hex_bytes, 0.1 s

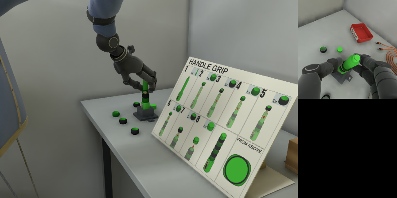R -15 302 1055, 46 74 49, 85 -22 -47, 23, tips 0 -23 177, 15 22 178, -15 24 178. Camera 431, 0 32 95, 100 0 0

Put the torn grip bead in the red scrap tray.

8088027F3800800800F398008008008008008008007E87F7
